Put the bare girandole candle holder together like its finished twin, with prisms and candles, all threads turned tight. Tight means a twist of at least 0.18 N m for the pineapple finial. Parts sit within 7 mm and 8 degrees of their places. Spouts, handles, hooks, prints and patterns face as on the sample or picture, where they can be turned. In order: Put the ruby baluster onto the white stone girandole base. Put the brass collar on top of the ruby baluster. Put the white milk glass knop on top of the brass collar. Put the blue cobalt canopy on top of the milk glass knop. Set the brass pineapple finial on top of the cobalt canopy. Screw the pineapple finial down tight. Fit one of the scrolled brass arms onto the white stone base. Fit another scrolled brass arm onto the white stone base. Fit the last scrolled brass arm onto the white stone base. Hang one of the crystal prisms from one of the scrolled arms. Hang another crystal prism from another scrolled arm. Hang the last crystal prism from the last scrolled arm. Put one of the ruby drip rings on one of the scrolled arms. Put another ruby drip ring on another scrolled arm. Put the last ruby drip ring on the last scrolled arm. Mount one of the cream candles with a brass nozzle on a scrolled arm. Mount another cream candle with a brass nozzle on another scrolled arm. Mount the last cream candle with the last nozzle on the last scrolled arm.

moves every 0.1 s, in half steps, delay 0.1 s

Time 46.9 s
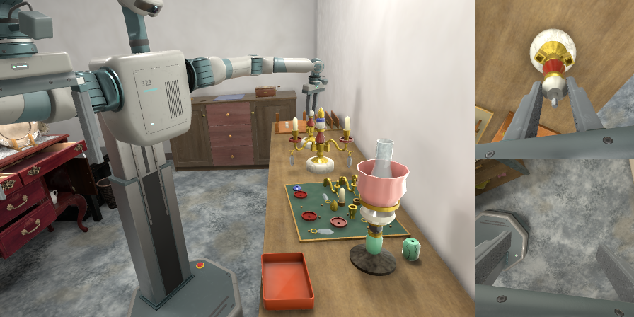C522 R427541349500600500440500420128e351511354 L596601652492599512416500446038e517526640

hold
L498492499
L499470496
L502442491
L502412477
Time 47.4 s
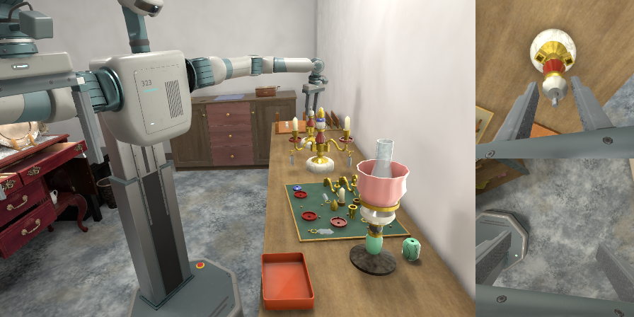C522 R427541349500600500440500420128e351511354 L597600652492599512416500446049e517526640

L500394457
L485404423e496502501
L469426392502500501503e491506504
L452452372e484508510
L443470360504502501500e487508507
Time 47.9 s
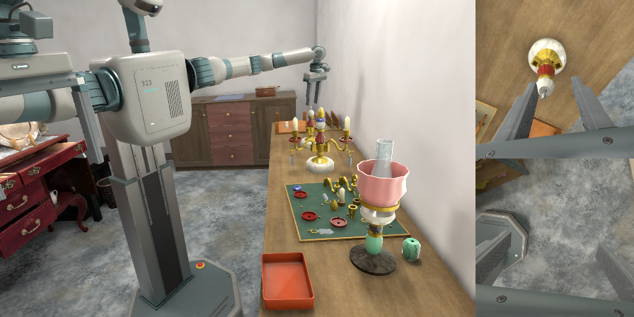C522 R427541349500600500440500420128e351511354 L595584640493599512416500446052e516526640

L435480355503502503500
L435486353
L436484351501502504500
L438484350
L442480349501502504500
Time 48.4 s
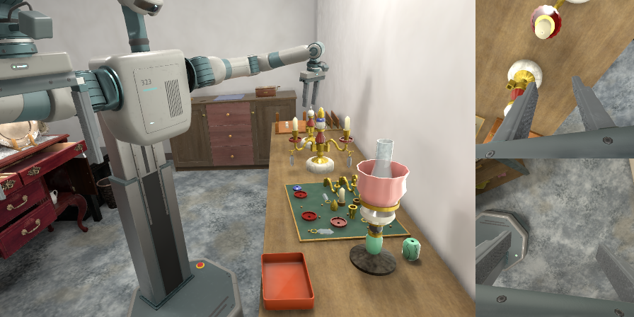C522 R427541349500600500440500420128e351511354 L585580613492599515415501447052e515526641

L444478349501500504500
L446476349501500504500
L448476348501500504500
L452474347501502504500
L454476347
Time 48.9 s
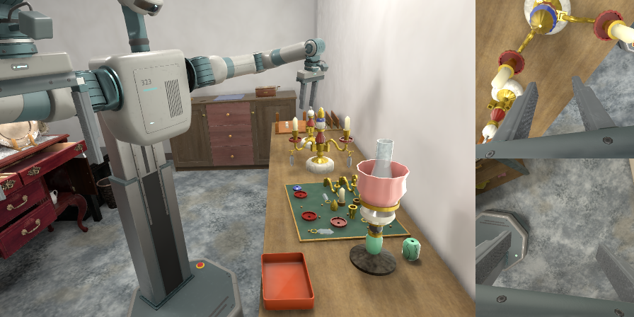C522 R427541349500600500440500420128e351511354 L575576584491598517415501448052e523523636

L454488347501502504500
L453506351
L452542366501500504500e571482423
Re502504500 L452576382500500502500e563490429
L453606402500500502500
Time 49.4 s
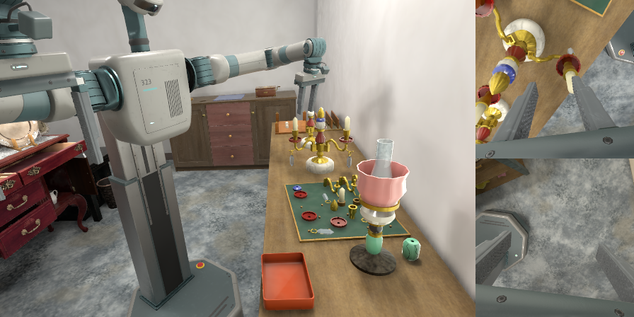C522 R427541348500600500440500420128e351511354 L567576556490598519414501449052e538519622

L457622416
L458630424500502502500
L461632425
L462632423
L465632418e552532411
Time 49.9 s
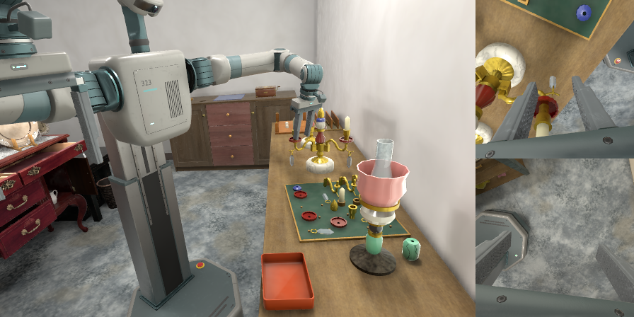C522 R427541349500600500439500420128e351511354 L560600540489597520414501449052e548521610

L467630416500500500500
L467628416
L467624417500500502500
L470616421
L475598434
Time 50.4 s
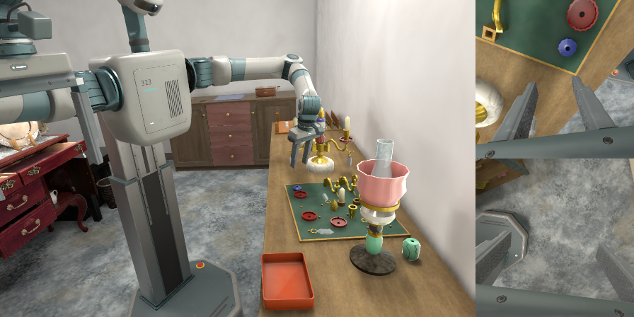C522 R427541348500600500440500420128e351511354 L554625523488597521414501449052e558529591

L482574451
L486546470
hold
hold
hold
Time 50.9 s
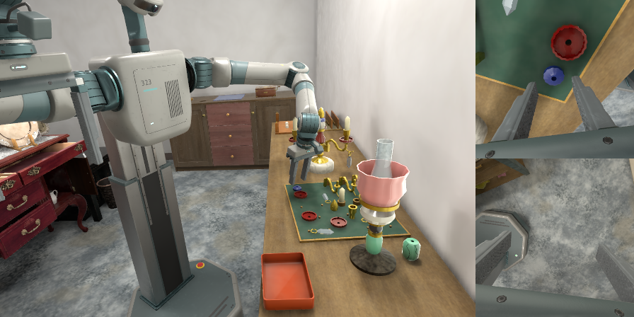C522 R427541348500600500440500420128e350511354 L551637515488597521414500449052e561537579

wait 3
L500498502
L501498504
hold
L501500504
hold
hold
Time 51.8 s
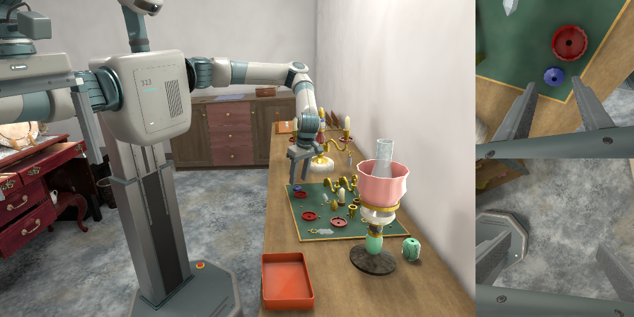C522 R427541348500600500440500420128e350511354 L551637515488597521414500449052e561537579

L497512505500502500500
L496526509
L493538512
L493542512
L494536510e501512487
L496528507e501508489
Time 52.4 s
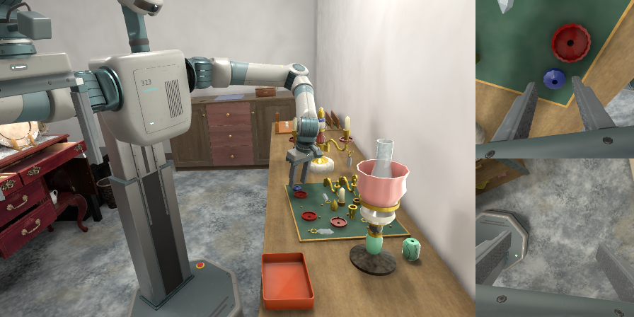C522 R427541348500600500440500420128e350511354 L551642517488597521413500450052e561539579

L497516505e502502491
Le501504494
hold
hold
hold
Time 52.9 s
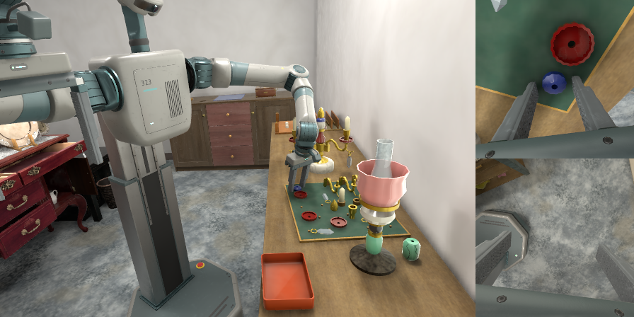C522 R427541348500600500440500420128e350511354 L550646517488597521413500450052e561540578

L500498502500500500460
L500498502500500500460
L500500502500500500463
hold
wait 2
L498498500
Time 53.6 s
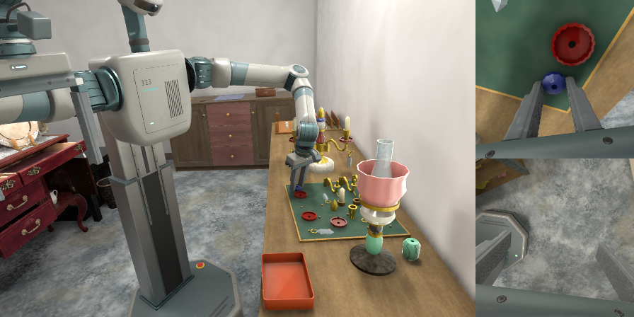C522 R427541348500600500440500420128e350511354 L550646517488597521413500450034e561540578

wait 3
L499474502
L505448503
L528418514500502500500
L553400524
L579392534
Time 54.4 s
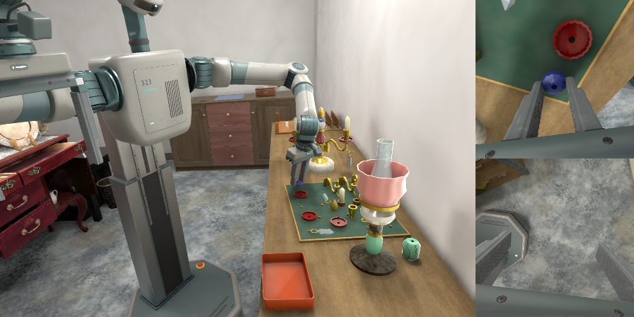C522 R427541348500600500440500420128e350511354 L552638518488597521413500450034e561537580

L590388540500502500500
L594388545500504500500
L594386547e489446538
L590386548502504500500
L589384550
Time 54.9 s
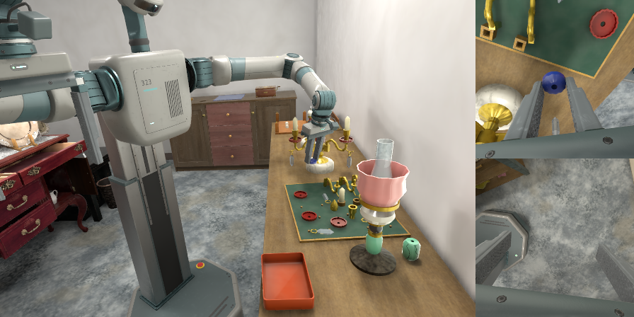C522 R427541349500600500440500420128e350511354 L569617526488597521412500452034e558527590

L587384551502504500500
L583382554
L582380556500504500500
L578380559
L579384561500504498500
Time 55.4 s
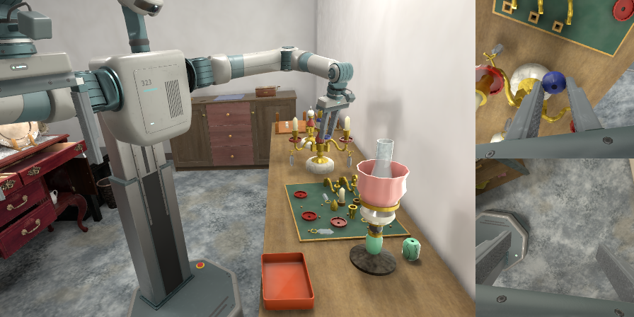C522 R427541349500600500440500420128e350511354 L586595535489597521411500454034e556519596

L581390569501504498500e494462508
L584408580501504498500
L587430594502506500500
L589460608
L586482621502506500500
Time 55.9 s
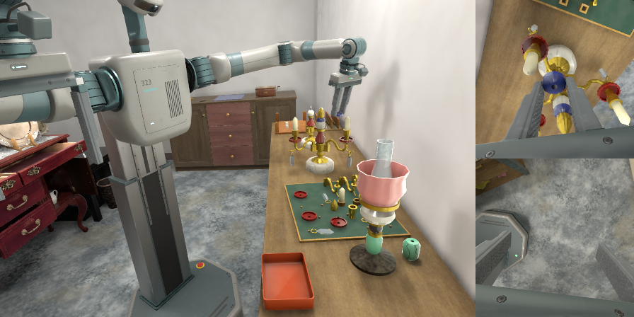C522 R427541348500600500440500420128e350511354 L602577550489597521410499456034e553513599

L578500631501506498500
L568508640501508498500
L553512646501508498500e480508536
L539514649501508498500e477506541
L523514653501506498500
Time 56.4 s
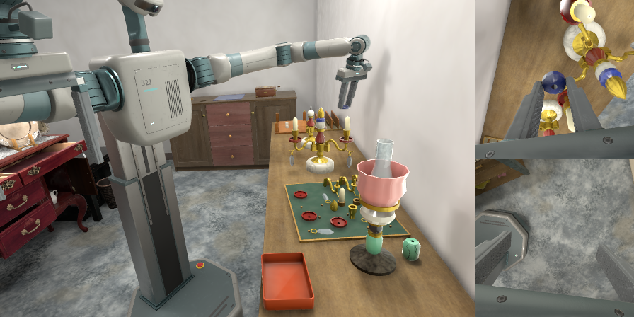C522 R427541349500600500440500420128e350511354 L616577575490597522408499460034e551515604

L511512652501506498500
L497512653502506500500
L486512652502506500500
L474512653502506500500
L465512651500506500500
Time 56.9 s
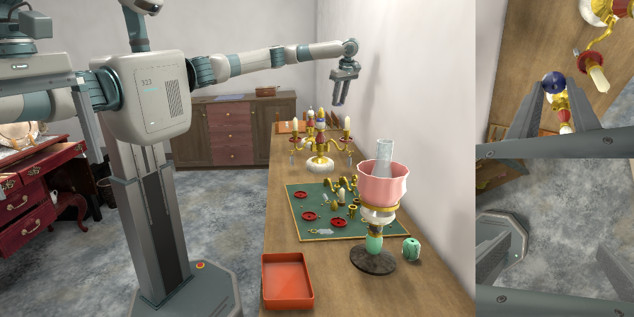C522 R427541349500600500440500420128e350511354 L617579604491597522407500464034e544517615

L454510647500506500500
L447508645
L440508641502504500500
L436508640502504500500
L432508632502504500500
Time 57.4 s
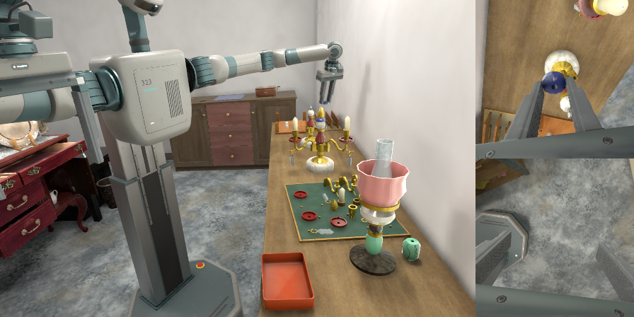C522 R427541349500600500440500420128e351511354 L609582632492597523405500467034e531521629

L431506622500504500500e429528553
L441506601500504500500e440526542
L453504576e456524529
L470502546
hold
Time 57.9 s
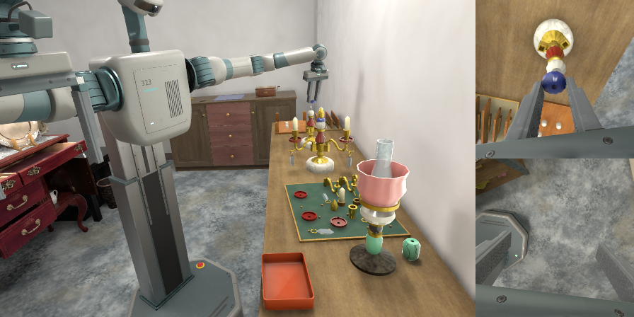C522 R427541349500600500440500420128e351511354 L597583652493597523405500470034e518526639

hold
hold
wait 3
L498496499
L497496497
hold
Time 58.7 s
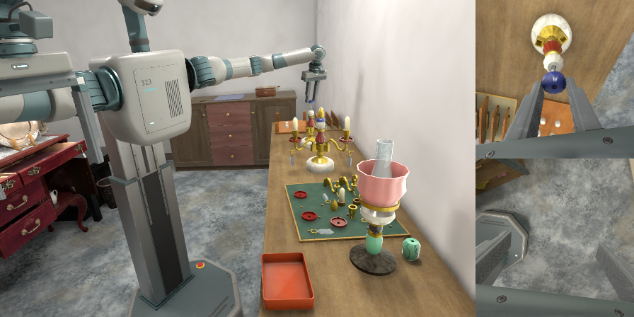C522 R427541349500600500440500420128e351511354 L596584654493597523405500470034e517527640

L495496497
hold
hold
hold
hold
L498512500
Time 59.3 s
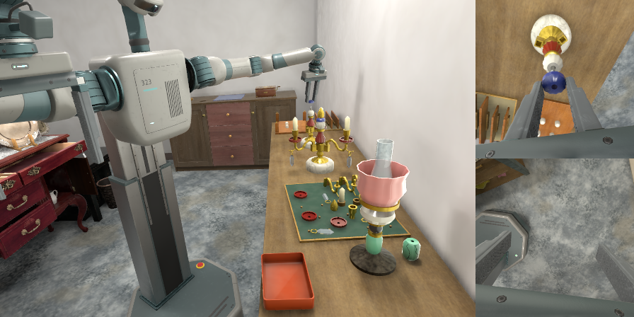C522 R427541349500600500440500420128e351511354 L596583654493597523405500470034e517527640

L498524500
L499532502
L498532500
L498532500
L496534501
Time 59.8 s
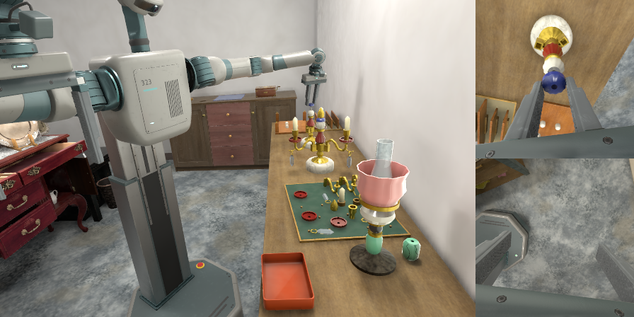C522 R427541349500600500440500420128e351511354 L596588654493597523405500470034e516527640

L496534501
L496530501
L498520499
hold
hold
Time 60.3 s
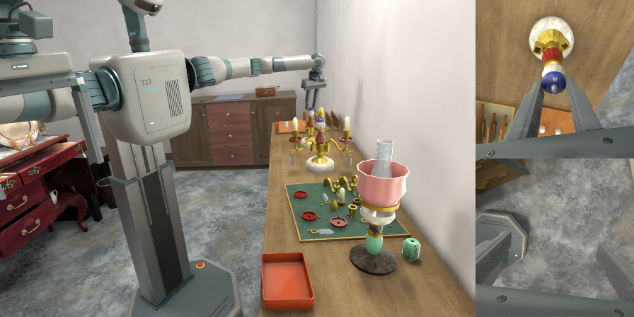C522 R427541349500600500440500420128e351511354 L596594654493597523405500470034e516528640

hold
hold
L498500500500500500513
hold
hold
hold
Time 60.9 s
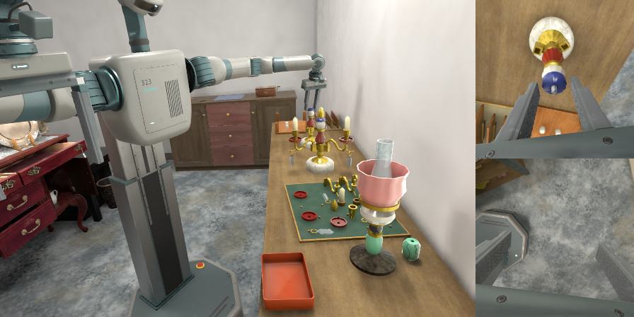C522 R427541349500600500440500420128e351511354 L596595654493597523405500470047e516528640

L498482499
L499460494
L493442473501494498500
L482438443501482494500
L466450412500468492500
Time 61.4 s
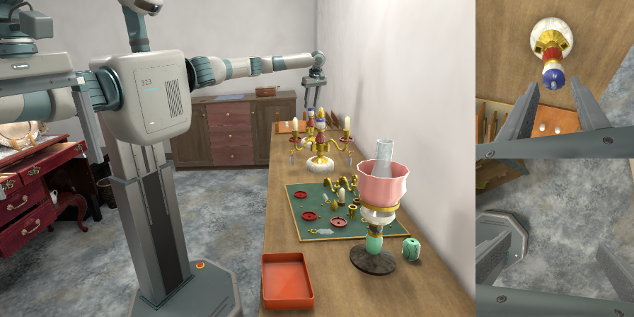C522 R427541349500600500440500420128e351511354 L596590652493597523405500469047e516527640

L454466388498458490500e478514512
L450482374497452488495e485516508
L450490364497450488500
L451496362497448488500
L451498360495448489500
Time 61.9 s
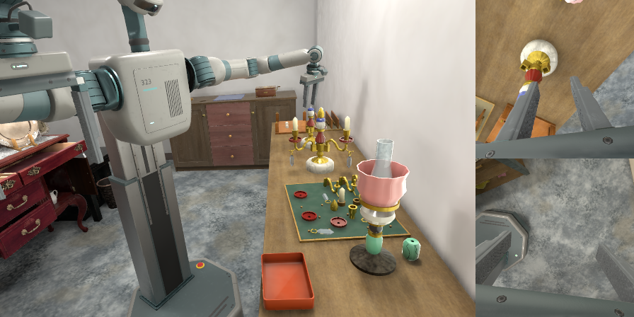C522 R427541349500600500440500420128e351511354 L589584630494598521417507444047e513529642

L453498359495448489500
L455498359496448491500
L459498358496448491500e534492479
L461498357494448491500
L464498356494448491500
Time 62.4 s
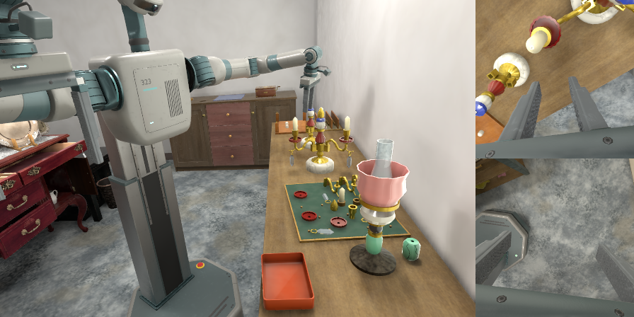C522 R427541349500600500440500420128e351511354 L581584604495598518442512420042e515528641

L466498356494446491500
L468498355494446491500
L471500357494446493500
L475506356494448493500
L477516355494448493500
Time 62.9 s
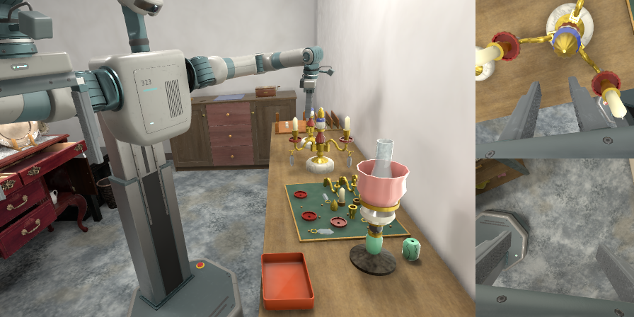C522 R427541349500600500440500420128e351511354 L576584576496599514474513404042e524525635

L479530357494448493500
L481544358494448493500
L483554358494448493500e577474413
L486560359494448493500e579472402
L488562359494448493500e579476394
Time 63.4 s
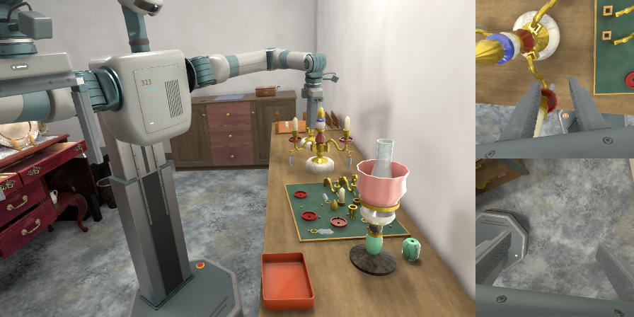C522 R427541349500600500440500420128e351511354 L573591549497599511508511401042e539519621

L492562360494448493500e577486386
L494562359494448493500
L496562359495448495500
L498562360493448496500
L502562359493448496500
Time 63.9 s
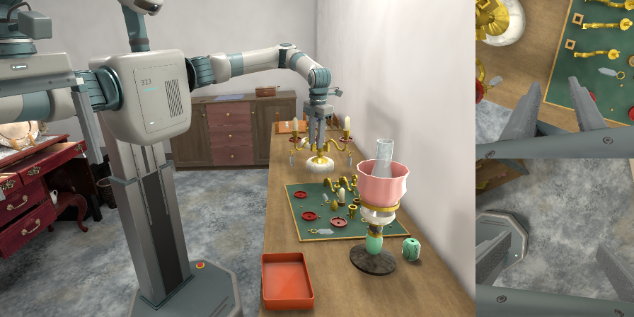C522 R427541349500600500440500420128e350511354 L572603522498600508541508409042e553516600

L504562359492450494500e549516366
L506562358493450496500
L509562360495450495500
L511562361493450496500
L512566367493452496500
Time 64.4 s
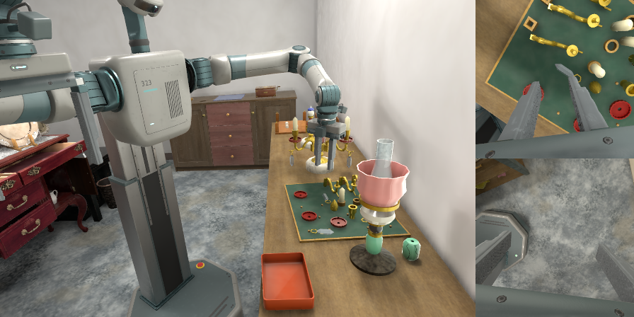C522 R427541348500600500440500420128e351511354 L573616495498600504569504428042e563520575

L511572380493456496500
L510572401495464497500
L509566430495474497500
L506550457498484499500
L503530481
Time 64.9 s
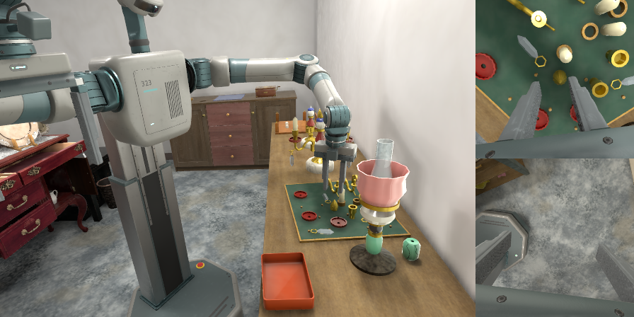C522 R427541348500600500440500420128e351511354 L575629474500600501585501448042e566528553

L502512493498496499500
hold
hold
hold
hold
hold
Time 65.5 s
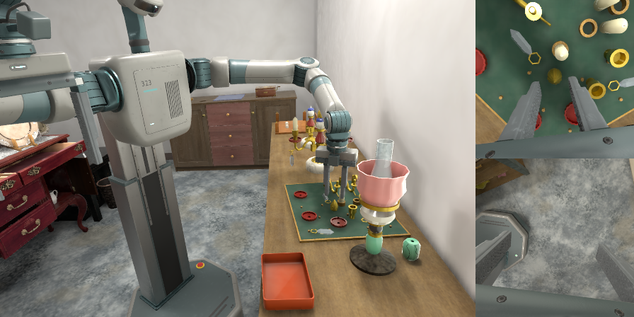C522 R427541348500600500440500420128e350511354 L576632472500600500587500450042e566531550

hold
L501500504e500498492
Le500498492
L501498504
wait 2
L499520502
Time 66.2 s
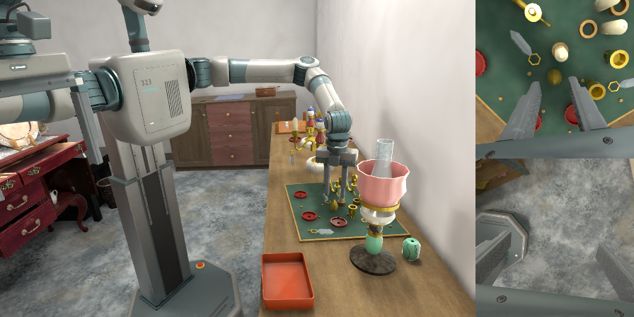C522 R427541348500600500440500420128e350511354 L576632472500600500587500450042e566530550

L499540502
L499560502
L500566502
L499558502
L499544502e497524486
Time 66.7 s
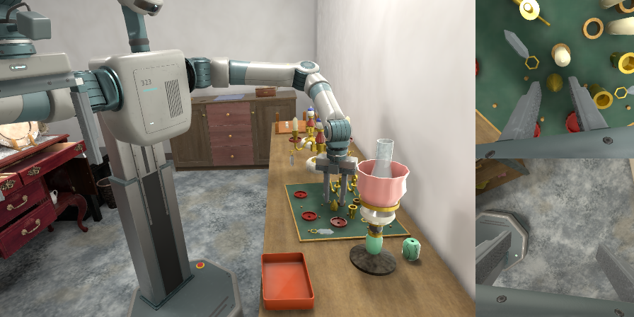C522 R427541348500600500440500420128e350511354 L576640472500600500587500450042e565535549

L499526502e499510486
Le500506490
hold
L500500502
L500500502500500500460
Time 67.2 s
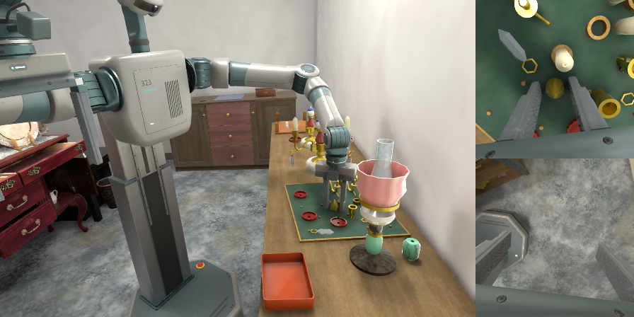C522 R427541348500600500440500420128e350511354 L576645473500600500587500450042e565538547

L500500502500500500460
L499498502500500500467
hold
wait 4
L498472500
L498442500
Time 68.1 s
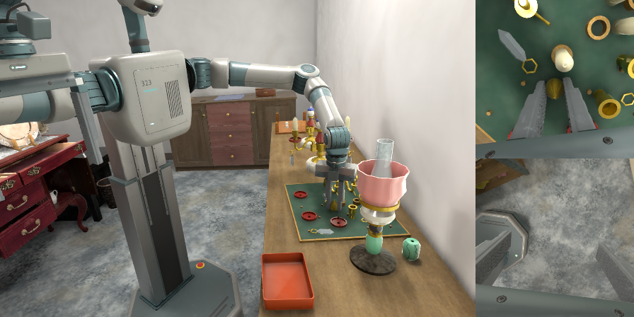C522 R427541348500600500440500420128e350511354 L576645473500600500587500450026e565538547

L502402508498496500500
L506376523500492500500e506434540
L514368550500486500500e503424563
L525372574500480502500
L535390600500474502500
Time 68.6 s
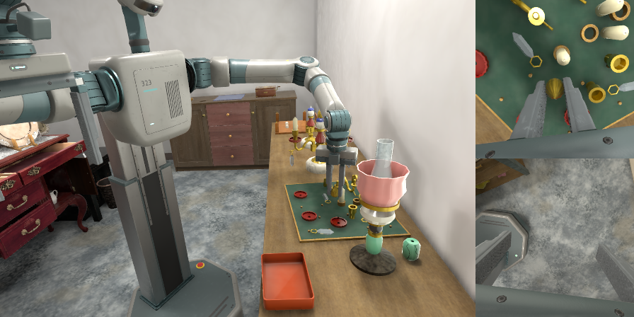C522 R427541348500600500440500420128e350511354 L577629475501600500588499453026e566529553

L542406619500470502500
L544418629500468500500
L544424635500468500500e472466620
L542422636500466500500
L538422635500466502500
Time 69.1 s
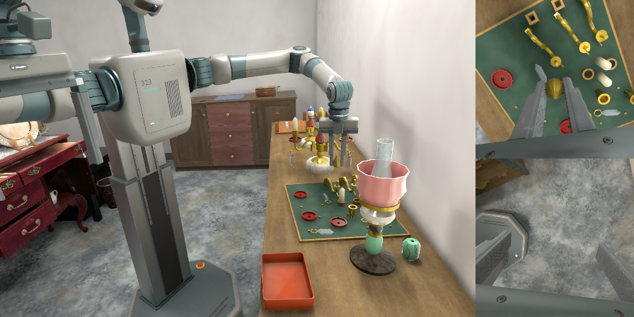C522 R427541348500600500440500420128e350511354 L583612493500600499595500468026e563519576

L535418633502466501500
L533418632502466501500
L531416632502466500500
L531416632500466500500
L527416635500466500500e448488589
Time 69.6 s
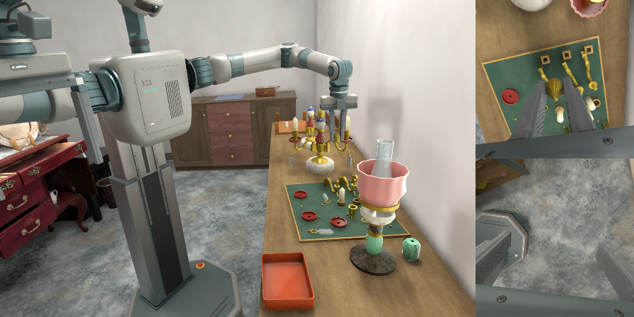C522 R427541349500600500440500420128e351511354 L591595521500600500600500493026e555515598

L525416636500466500500
L523418636502464500500
L522422637502464500500
L518426640502464500500
L517434644502464500500
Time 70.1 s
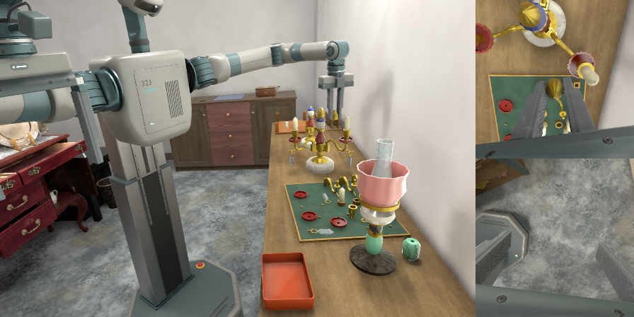C522 R427541349500600500440500420128e351511354 L597579547500600499599500516026e544515615

L514450649502462500500
L513468653500460502500
L510486656500460502500
L508498659502460500500
L506508659502460500500
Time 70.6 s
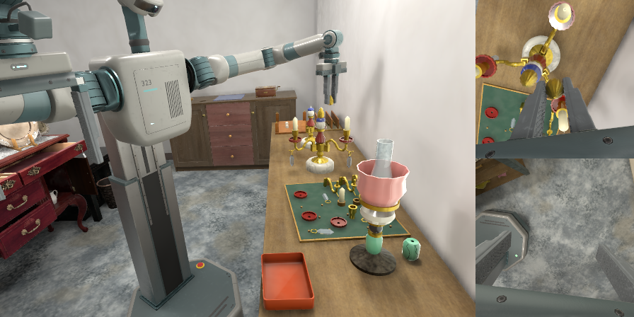C522 R427541349500600500440500420128e351511354 L600570575500600499592501540025e534519627

L503514660502460500500
L500520659502460500500
L496524658502460500500
Re504498499 L493526656502460500500e456528531
L491528657502460500500
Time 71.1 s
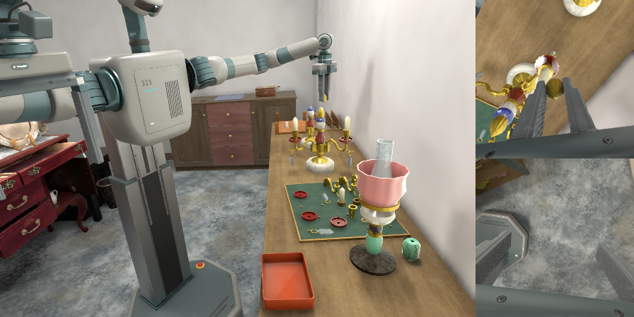C522 R427541349500600500440500420128e351511354 L601573603500600499580501561025e523524635

L489528655502460500500
L485530654502460500500
L484528650502462500500
L482526643502464500500
L484522619502470500500
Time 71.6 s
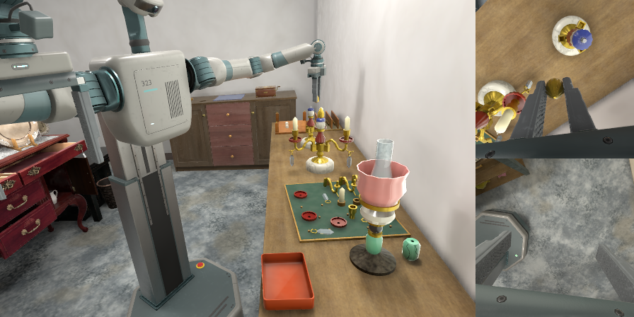C522 R427541349500600500440500420128e351511354 L599579635499600499559501581025e516529640

L485516590501478498500e491508506
L491508554e497508503
L494502526501494498500
hold
hold
